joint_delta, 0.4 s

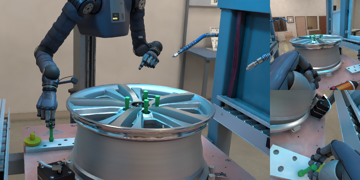R joints -36 13 43 108 18 -53 23, 222 -569 96, 0 -1 -100, 62 -79 0, 7, tips 15 36 124, 24 57 125, 6 58 126, -10 40 62, -21 40 56. L joints -10 27 -30 129 61 -43 -6, 304 -32 268, -14 -71 -69, -71 56 -43, 0, tips 21 -44 80, 17 -47 124, 6 -44 74, -10 -40 66, -22 -39 60. Torso joints 935. Base. Camera 1280 -1536 648, -54 80 -27, 82 57 5

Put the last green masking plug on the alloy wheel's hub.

R468515532593513426534493t501517495i498493498m500491496r500501495l500500497 L500501500500502501499500t500500500i500499500m500500500r500500500l500500501 B500500500
